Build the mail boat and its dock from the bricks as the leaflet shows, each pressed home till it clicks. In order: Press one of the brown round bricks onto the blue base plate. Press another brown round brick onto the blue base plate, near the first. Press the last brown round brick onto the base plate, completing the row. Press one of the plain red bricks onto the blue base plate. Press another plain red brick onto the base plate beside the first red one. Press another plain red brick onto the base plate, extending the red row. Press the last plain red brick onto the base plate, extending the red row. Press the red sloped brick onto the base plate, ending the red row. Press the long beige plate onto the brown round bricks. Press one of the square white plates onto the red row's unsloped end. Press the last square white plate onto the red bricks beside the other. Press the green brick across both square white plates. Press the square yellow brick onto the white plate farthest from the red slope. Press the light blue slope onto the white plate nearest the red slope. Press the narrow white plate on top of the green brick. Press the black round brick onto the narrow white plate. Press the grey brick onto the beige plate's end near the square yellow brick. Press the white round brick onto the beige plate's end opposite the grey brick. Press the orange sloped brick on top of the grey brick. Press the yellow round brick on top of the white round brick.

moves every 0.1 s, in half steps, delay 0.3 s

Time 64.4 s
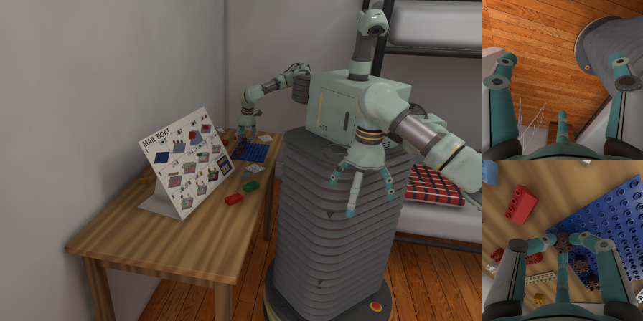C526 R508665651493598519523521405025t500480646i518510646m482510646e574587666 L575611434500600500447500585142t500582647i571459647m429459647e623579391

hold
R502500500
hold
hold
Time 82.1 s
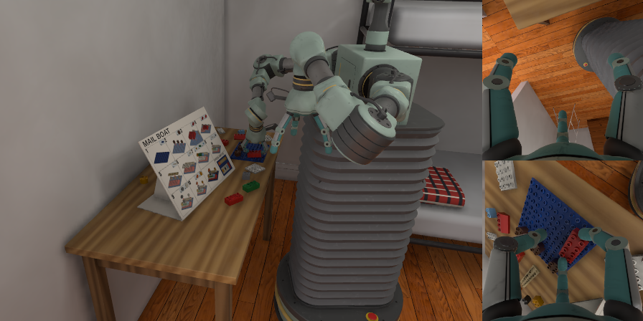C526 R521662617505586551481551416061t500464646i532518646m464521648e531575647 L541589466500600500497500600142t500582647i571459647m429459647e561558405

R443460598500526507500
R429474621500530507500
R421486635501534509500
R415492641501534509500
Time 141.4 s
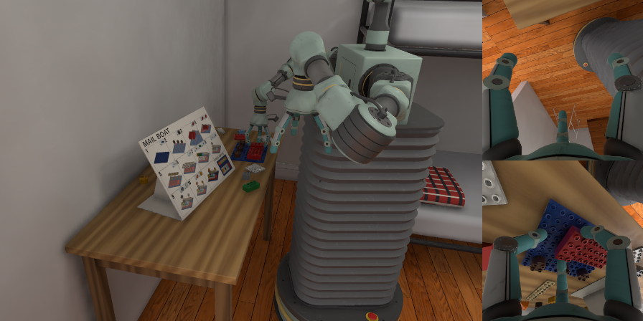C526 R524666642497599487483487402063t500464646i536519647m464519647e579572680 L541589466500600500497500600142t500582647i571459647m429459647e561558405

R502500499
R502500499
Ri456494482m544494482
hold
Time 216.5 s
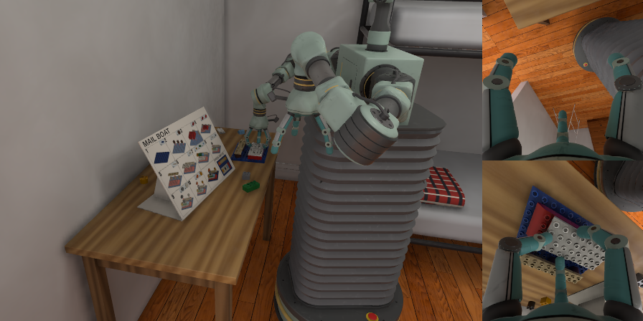C526 R524664633499600503483503401051t500473644i534514646m465514646e569576676 L541589465500600500497500600142t500582647i571459647m429459647e561558405

R507520503
R502500499t500506500i480493495m520492495
R501494497t500500501i487496497m514496497
Rt500488503i498503500m502503500
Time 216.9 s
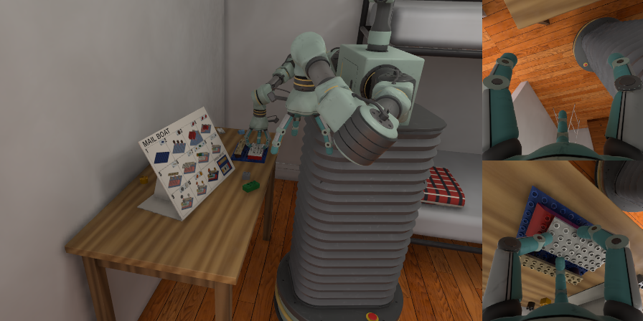C526 R524665633499600503483503401051t500474643i534514646m465514646e569577676 L541589465500600500497500600142t500582647i571459647m429459647e560558405

R502494499t500480502i507508500m494507500
Rt500479502i508509500m492509500
Rt500489501i508509501m492509501
R502494499t500497500i503505500m497504500
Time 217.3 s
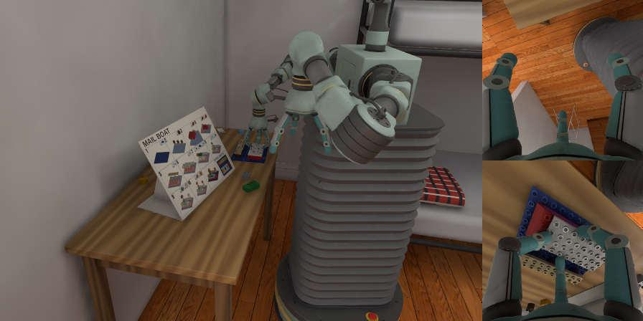C526 R524664633501600504483504402055t500468645i535514646m466515646e569576676 L541589466500600500497500600142t500582647i571459647m429459647e561558405

R502492499i500502500
R500488500i499500500m501500500
R503486501
R503486501
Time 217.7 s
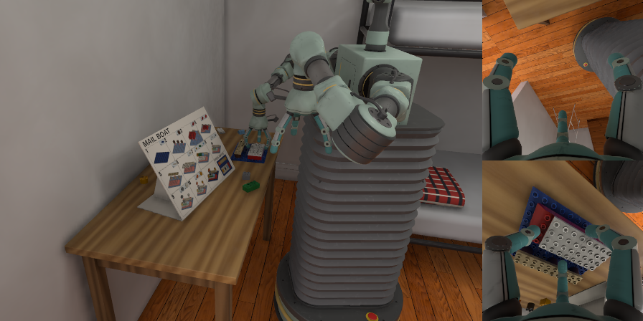C526 R524664632501600503483503401080t500453647i542524646m458524647e569576676 L541589466500600500497500600142t500582647i571459647m429459647e561558405

hold
hold
hold
hold
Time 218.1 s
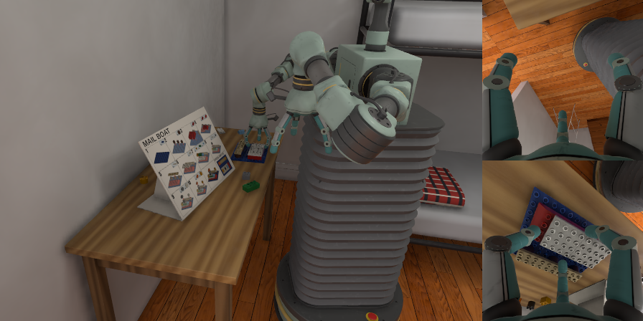C526 R524662633501600503483503402079t500453646i541524647m459524647e569576677 L541589466500600500497500600142t500582647i571459647m429459647e561558405

R499478491500498500500t500494500i505503500m495503500
R497460476500494500500
R491450442500484500500i504502500
R485452406500472500500
R479466370501460502500
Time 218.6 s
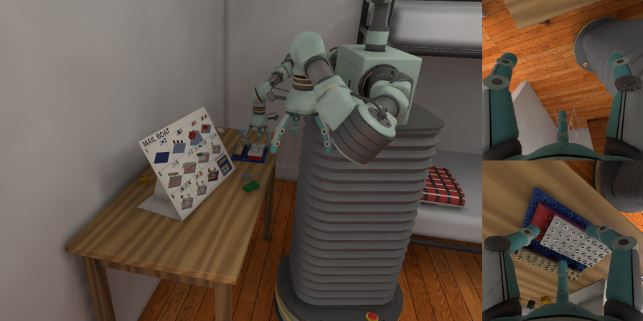C526 R524661632501600503483503401084t500450647i543525647m457525647e569575677 L541589466500600500497500600142t500582647i571459647m429459647e561558405

R475478344501452502500e374520420
R474488331501448502500e362522401
R474490326500448500500e362522385
R474492324502448499500e367524370
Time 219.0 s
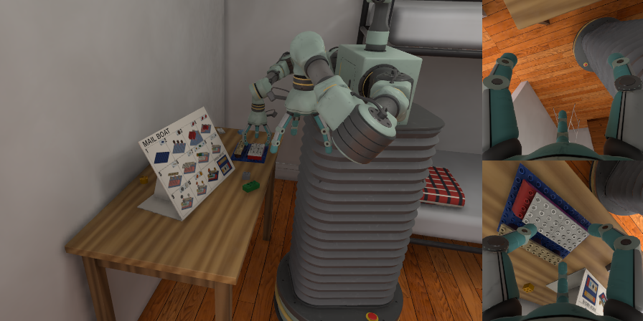C526 R521654618500600503498503400089t500447646i545526647m454526647e561575673 L541589466500600500497500600142t500582647i571459647m429459647e561558405

R475492325502448499500
R474492331501448502500
R475494340501450502500
R480498355501456502500
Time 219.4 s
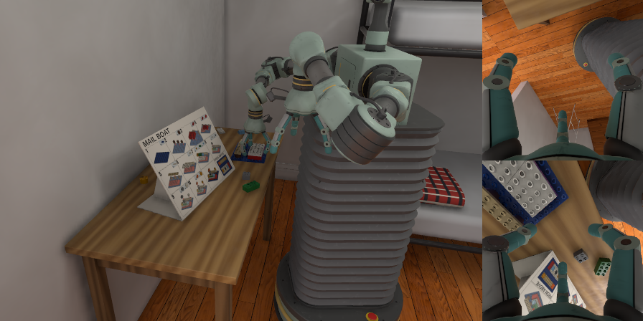C526 R516653591499600504527504404090t500447646i545526647m454526647e540579657 L541589466500600500497500600142t500582647i571459647m429459647e561558405

R481504373500462500500
R486512396500468500500
R489520420500474500500
R494526445498482501500
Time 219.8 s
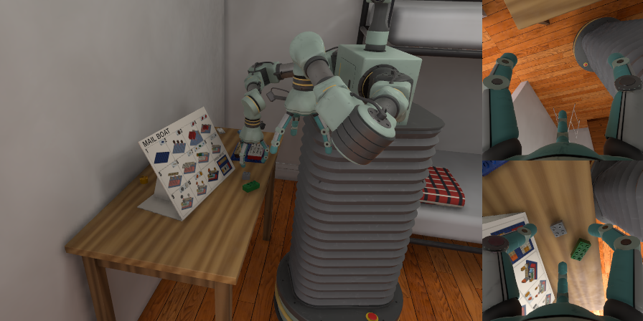C526 R512653566498600505551505414090t500447646i545526647m454526647e524581634 L541589466500600500497500600142t500582647i571459647m429459647e561558405

R497528469
R501520486
hold
R500502500
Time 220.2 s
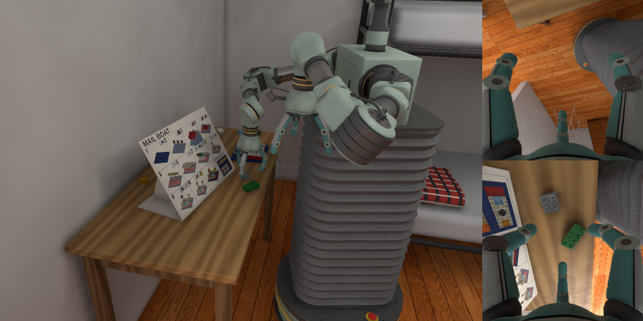C526 R510656553497600505562505422090t500447646i545526647m454526647e519584620 L541589466500600500497500600142t500582647i571459647m429459647e561558405

hold
hold
hold
hold
hold
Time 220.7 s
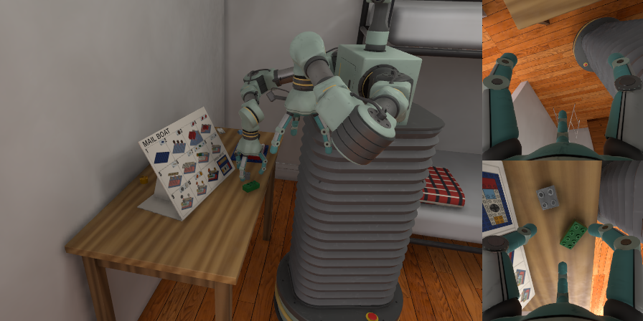C526 R510658551497600504563505422090t500447646i545526647m454526647e519587618 L541589466500600500497500600142t500582647i571459647m429459647e561558405

R502498503
hold
R502498503
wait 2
R504516502500498500500
R505534504e512536497
R505550504
R503552505
R502544503
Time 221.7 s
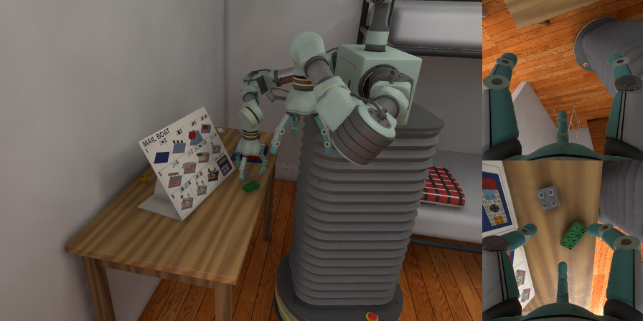C526 R510659552497600504563505423090t500447646i545526647m454526647e519587618 L541589466500600500497500600142t500582647i571459647m429459647e561558405

R501534502
hold
R503508501
hold
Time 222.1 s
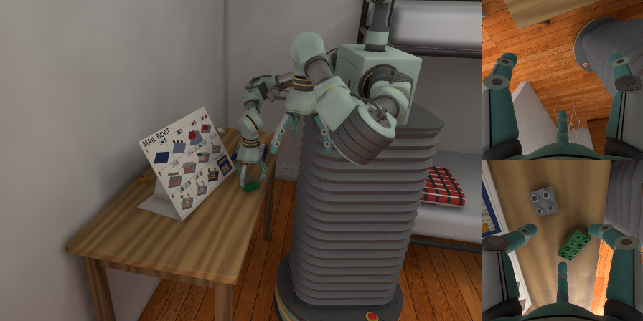C526 R510667552497600504563505423090t500447646i545526647m454526647e522594618 L541589466500600500497500600142t500582647i571459647m429459647e561558405

Rt500505500i496498500m504498500
Rt500512500i490494500m510494500
Rt500512500i490494500m510494500
Rt500511500i490494500m510494500
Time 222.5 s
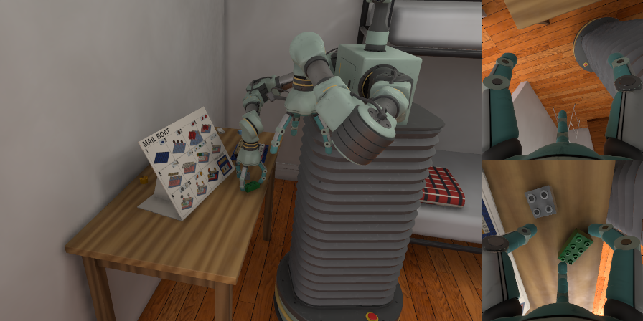C526 R510669552497600504563505423089t500447646i545526647m454526647e523596618 L541589466500600500497500600142t500582647i571459647m429459647e561558405

Rt500504499i493496499m507496499
Rt500510497i483491495m517491495
Rt500517494i472486490m528486490
Rt500516494i471487489m529486489
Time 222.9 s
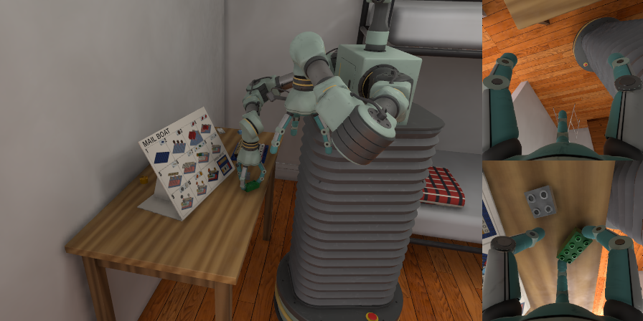C526 R510669552497600504563505423067t500461647i538520647m462520647e523596618 L541589466500600500497500600142t500582647i571459647m429459647e561558405

Rt500507498i475492492m525492492
Rt500486506i495507502m505507502
Rt500485506i495509502m506509502
Ri494509502m507509502
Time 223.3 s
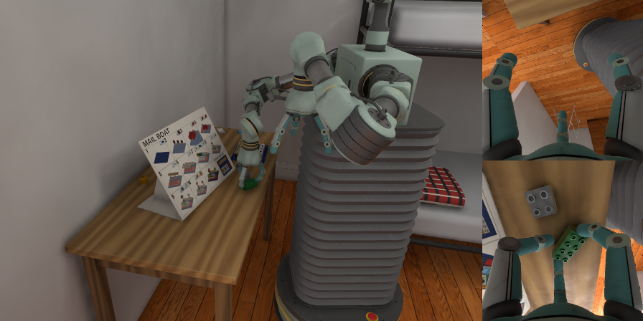C526 R510669552497600504563505423050t500478640i537511645m463511645e523596618 L541589466500600500497500600142t500582647i571459647m429459647e561558405

Ri492504500m508504500
Ri490503499m510503499
Ri489502499m511501499
Ri488500498m511500498
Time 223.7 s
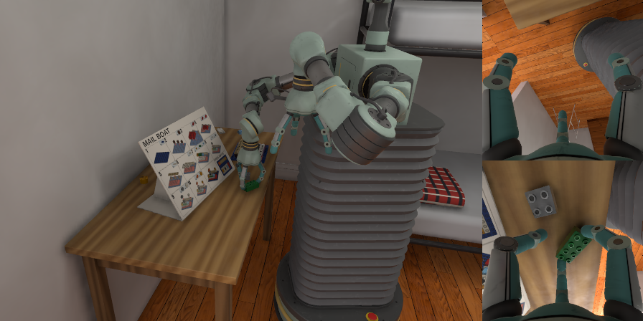C526 R510669552497600504563505423065t500464646i538520648m462520648e523596618 L541589466500600500497500600142t500582647i571459647m429459647e561558405

Ri487499498m512499498
R501488502i486498497m513498497
R501468502i485498497m514497497
R502442515501496502500i485497497m515497497
R505420539500488500500i484497497m516496497
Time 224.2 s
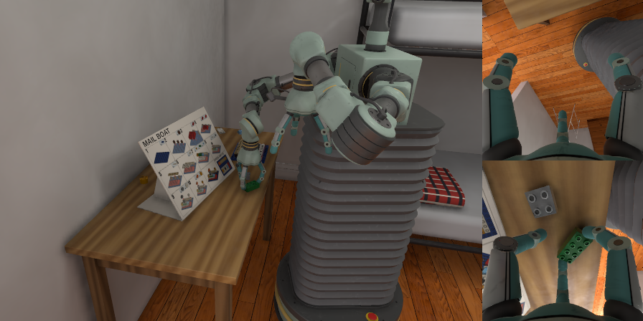C526 R510669552497600504563505423066t500463646i537522648m463522648e523595618 L541589466500600500497500600142t500582647i571459647m429459647e561558405

R509420576500478500500i483497496m517496496
R514434618500468500500i482496496m518495496
R517456651500460500500i481496495m519495495
R519474669500454500500i481495495m520495495
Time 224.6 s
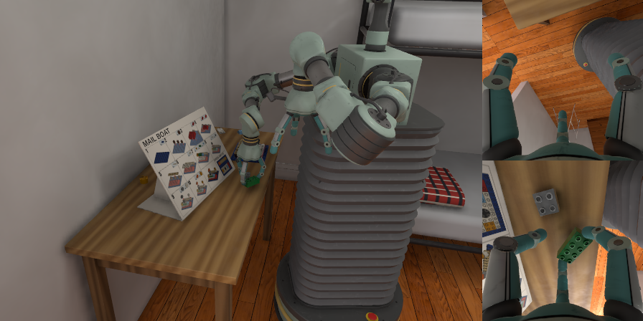C526 R510663553496600504565505424066t500463646i537521648m463521647e521591620 L541589466500600500497500600142t500582647i571459647m429459647e561558405

R519484673500452500500i480495495m521496495e604486655
R520488675500452500500i479496495m522496495e616486645
R518488672500452500500i478496495m523496495
R518490665500454500500i477496494m524496494
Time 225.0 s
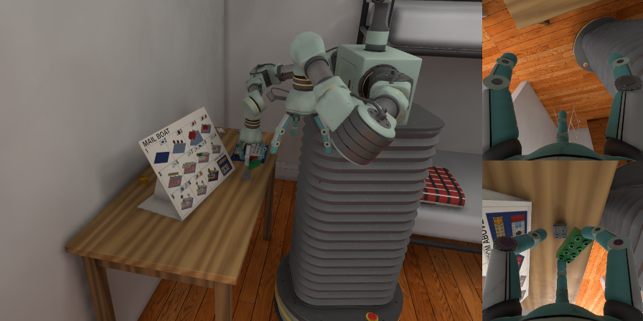C526 R512654574496600503578505438064t500463646i537520647m463519647e528583640 L541589466500600500497500600142t500582647i571459647m429459647e561558405

R517492651501458502500m525496494
R514498634501462502500i476496494
R511506615503468501500i475495493m526495493
R510516593502474499500i474495493m527495493
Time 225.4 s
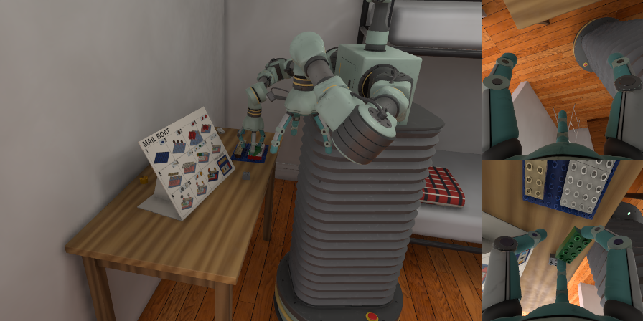C526 R515653601495600501592505460064t500463646i537519647m463519647e547581662 L541589466500600500497500600142t500582647i571459647m429459647e561558405

R507522569502480499500i473495493m528495493
R505526544m529495493
R505524523501492502500i472495492m530495492
R503516510i471495492
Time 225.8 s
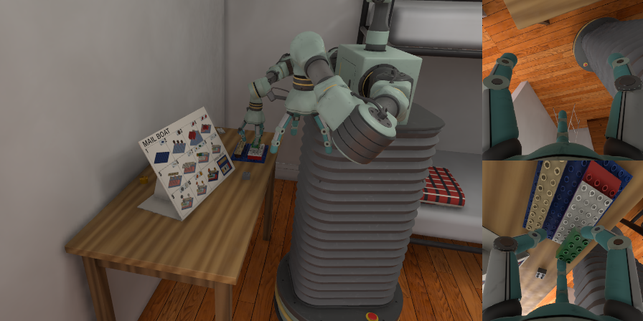C526 R517653620495600501597505478064t500463646i537519647m463519647e562577673 L541589466500600500497500600142t500582647i571459647m429459647e561558405

R502508503i470495491m531495491
Ri469495491m532495491
R502500499
Ri468494490m533495490
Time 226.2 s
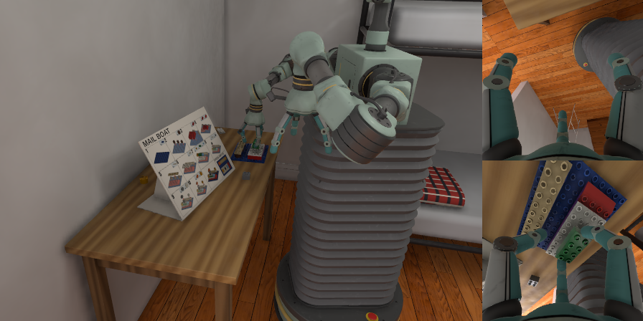C526 R517658626495600501599506484063t500463646i537519647m463519647e566578675 L541589466500600500497500600142t500582647i571459647m429459647e561558405

Ri467494490
Ri466494490m534495489
Rm535495489
Ri465494489m536495488
Ri464494489
Ri463494488m537494487
R502498499m538494487
Ri462494487
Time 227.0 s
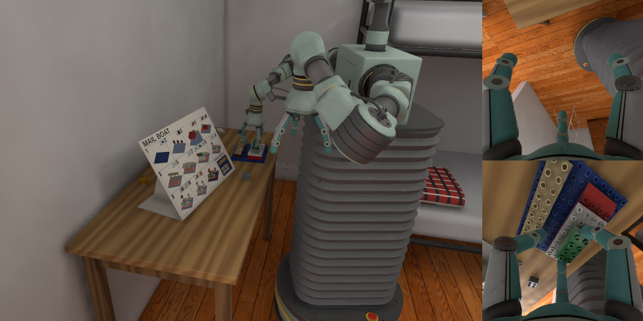C526 R517658626494600501599506484063t500463646i537519647m464519647e566578675 L541589466500600500497500600142t500582647i571459647m429459647e561558405

Ri461493487m539494486
R503498498i461493486
Ri460493486m540494485
Rm541494485
Ri459493485
R500498500499500498500i458493485m542494484
R502502499497500495500i458493484m543493483
R502506499497502490500i457493484
R502508499i457493483m544493482
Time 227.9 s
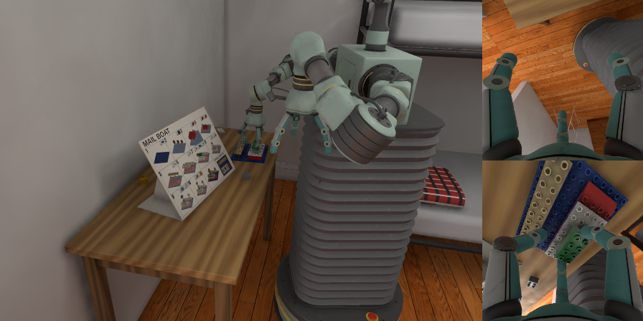C526 R517658625494600501599506484063t500463646i536519647m464519647e566578675 L541589466500600500497500600142t500582647i571459647m429459647e561558405

R503508501
R503506501i456493483
R503504501m545494482
Ri456493482
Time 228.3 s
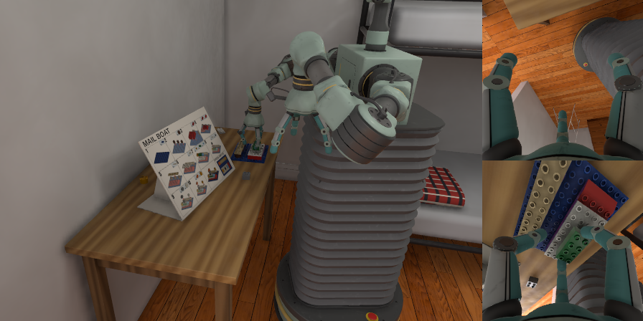C526 R517659625498600499599502483063t500463646i536519647m464519647e565578674 L541589466500600500497500600142t500582647i571459647m429459647e561558405

hold
Ri456494482
Ri455494482m545494482
hold
hold
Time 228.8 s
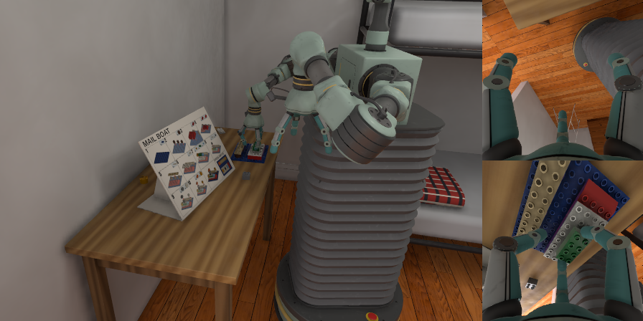C526 R518660625499600499599501483063t500463646i536519647m464519647e565579674 L541589466500600500497500600142t500582647i571459647m429459647e561558405

R501498502
Ri455495481m545495481
hold
R501500502
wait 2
Ri454495481
Rm546495481
Ri454496481
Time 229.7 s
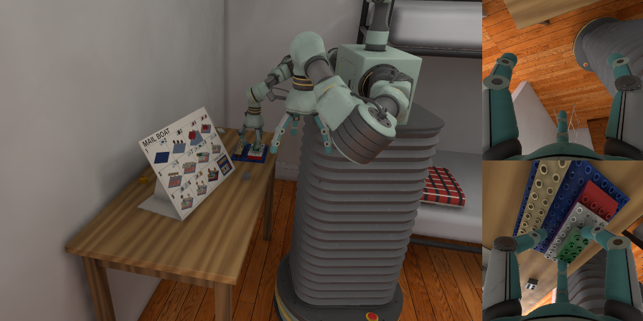C526 R517661626499600499599501483063t500463646i536520647m464520647e565579674 L541589466500600500497500600142t500582647i571459647m429459647e561558405

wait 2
R503504501
R504512502
R504518502
R505524504i454496481
R505526504m546495481
R505528504
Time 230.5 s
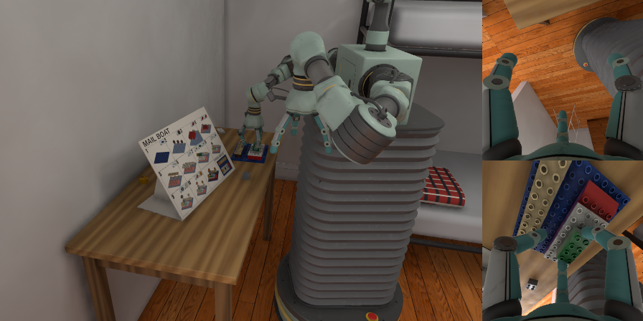C526 R517661626499600499599501483064t500463646i536520647m464520647e565579674 L541589466500600500497500600142t500582647i571459647m429459647e561558405

hold
R505522504
Rm547495482
Ri454497482
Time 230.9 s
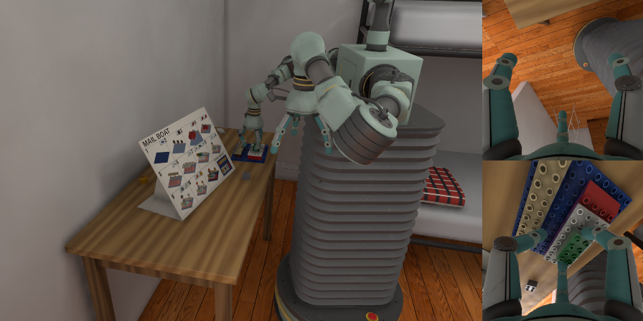C526 R517662626499600499599501483064t500463646i536520646m463520646e565580674 L541589466500600500497500600142t500582647i571459647m429459647e561558405

Rm547496482
Ri454497483
R504514502t500489500i462502487m540501486
R502502499t500480500i469508491m533506490
R500496500i472509493m531507492
R502494499i474508494m529507493
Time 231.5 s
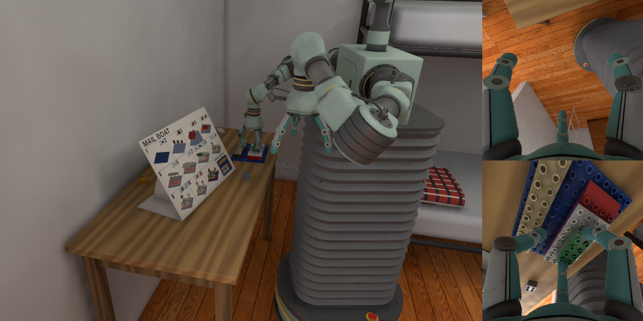C526 R517662626499600499599500483064t500463646i535521646m463521646e564580674 L541589466500600500497500600142t500582647i571459647m429459647e561558405

R500494500i475507494m527505493
R498494501i477503495m524501494
R496496500i479500496m522498495
Ri481498497m520496496
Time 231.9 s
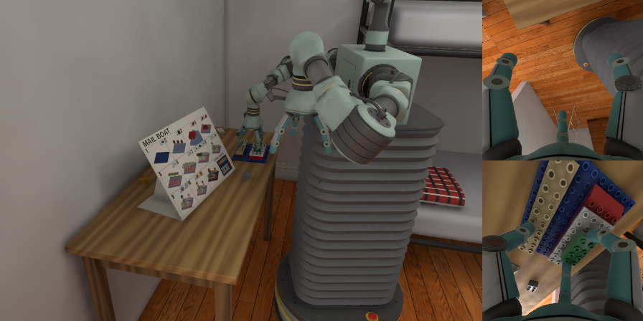C526 R516662626499600499599500483086t500444646i537531646m463532646e564580673 L541589466500600500497500600142t500582647i571459647m429459647e561558405

R495496499i483498498m519496497
R496494500i485497498m517496497
R496494500i486497499m515495498
R498494501i488496499m513495498
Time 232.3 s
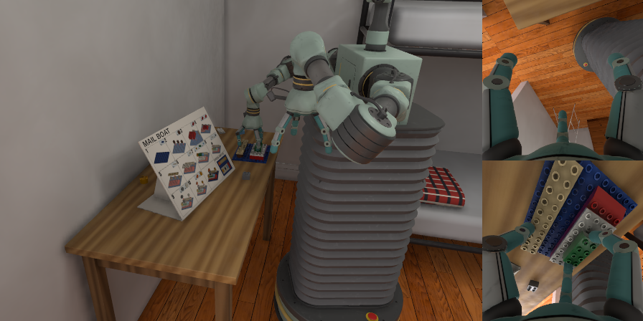C526 R516662626499600500599501483089t500444646i537534646m463534646e564580673 L541589466500600500497500600142t500582647i571459647m429459647e561558405

R500494500t500498500i491497499m509496499
Ri493497500m507497500
Ri495497500m505497500
Ri498497500m503498500
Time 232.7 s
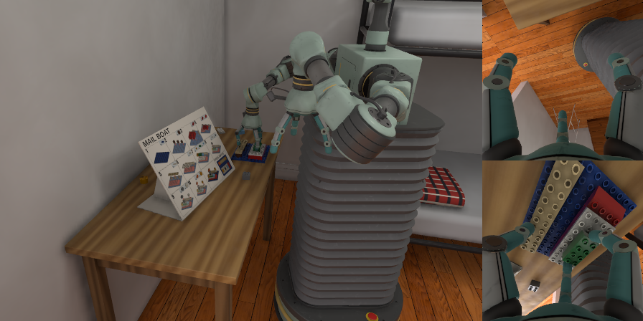C526 R515661626499600500599501483088t500444646i538534646m463532646e564580673 L541589466500600500497500600142t500582647i571459647m429459647e561558405

Ri500497500m501499500
Ri501498500m498499500
Ri503499500m496500500
Ri504499500m494500500
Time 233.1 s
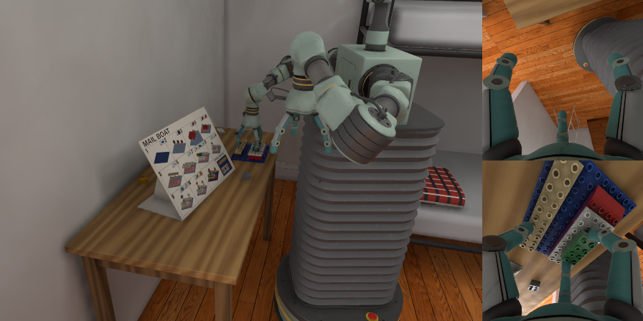C526 R515661626499600500599501483088t500442646i539532647m462530647e564579673 L541589466500600500497500600142t500582647i571459647m429459647e561558405

Ri508499500m491500500
Ri508500500m491500500
Ri507500500
hold
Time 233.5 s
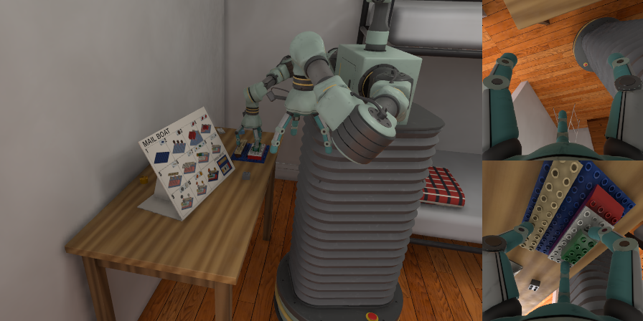C526 R515661626499600499599501483092t500442646i542530647m457530647e564579673 L541589466500600500497500600142t500582647i571459647m429459647e561558405

hold
hold
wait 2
R502478499
R502454499
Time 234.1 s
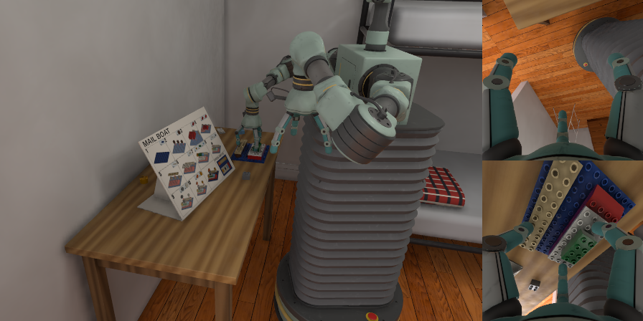C526 R515661626499600499599501483100t500442646i550529647m450530647e564579673 L541589466500600500497500600142t500582647i571459647m429459647e561558405

R500420500
R500398500
R502386499
R502384499
R503394501
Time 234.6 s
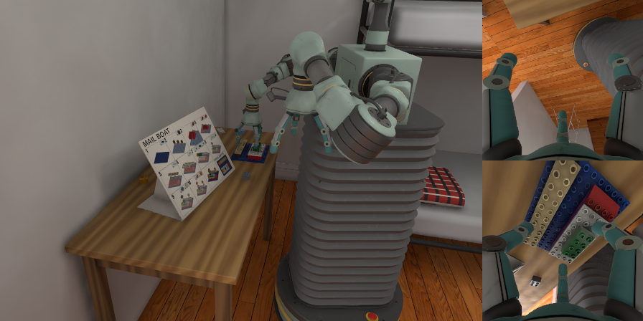C526 R515656626499600499599501483100t500442646i550529647m450530647e564577674 L541589466500600500497500600142t500582647i571459647m429459647e561558405

R503410501
R502440499
R502466499
hold
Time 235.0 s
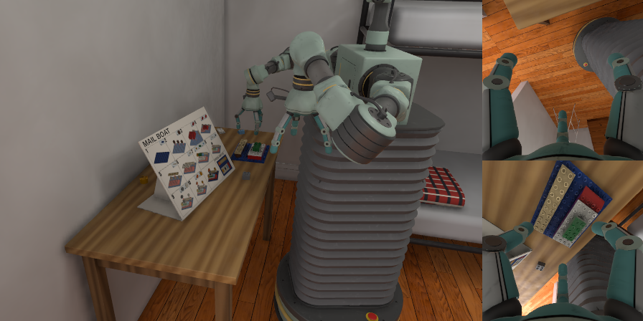C526 R515639626498600499599502483100t500442646i550529647m450530647e565570676 L541589466500600500497500600142t500582647i571459647m429459647e561558405

hold
hold
hold
B504501500
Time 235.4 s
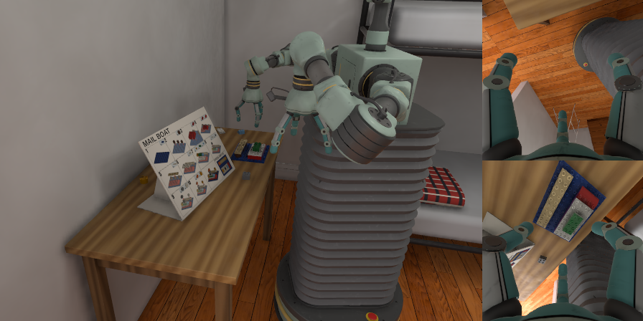C526 R515631626499600499599501483100t500442646i550529647m450530647e565567676 L541589466500600500497500600142t500582647i571459647m429459647e561558405

B513505502
B524510503
B530513503
B526511502
hold
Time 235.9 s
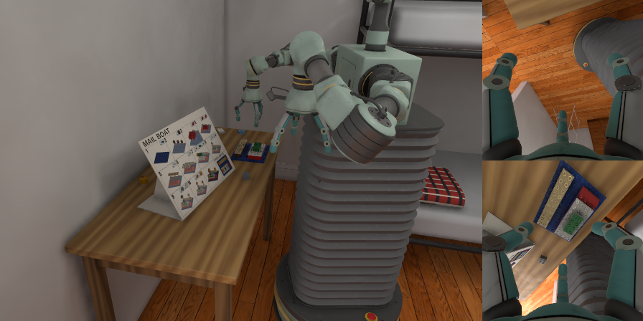C526 R514631626498600499599502483100t500442646i550529647m450530647e563567675 L540589466499600500497500600142t500582647i571459647m429459647e559558404

hold
hold
hold
hold
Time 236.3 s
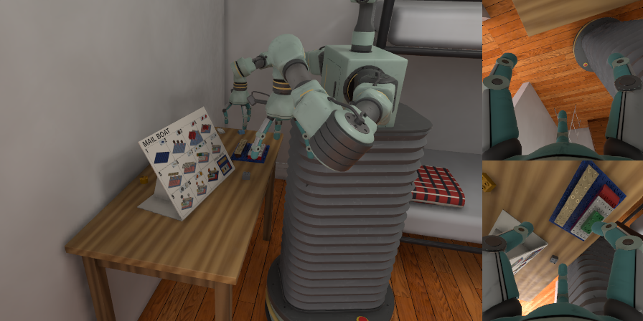C526 R501632619500600500599500484100t500442646i550529647m450530647e553567671 L528590459501600500496500600142t500582647i571459647m429459647e551558400

hold
hold
hold
hold
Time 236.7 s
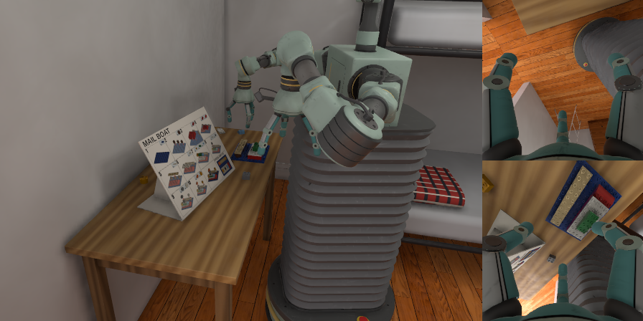C526 R505631621498600499599502484100t500442646i550529647m450530647e554567671 L532589461499600500497500600142t500582647i571459647m429459647e551558400

hold
hold
hold
hold
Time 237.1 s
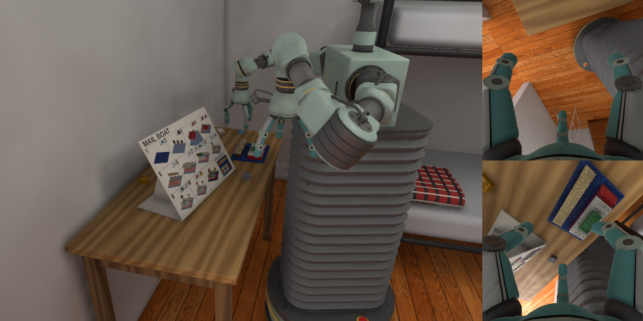C526 R503631620499600499599501484100t500442646i550529647m450530647e553567671 L530589460500600500497500600142t500582647i571459647m429459647e551558400

hold
R503500501 L504502500
R503512501e497516499 L504514500e498516501
R503530501e497534499 L504532500e498534501
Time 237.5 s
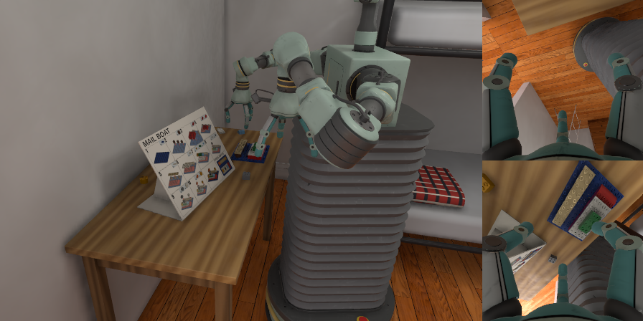C526 R503631620499600499599501484100t500442646i550529647m450530647e553567671 L531589461500600500496500600142t500582647i571459647m429459647e551558400

R502552499e496554498 L502550499e500554500
R502562499e496560498 L500560500e500560500
R502562499e496560498 L500562500e500560500
R502560499e497560499 L503562501e500560500
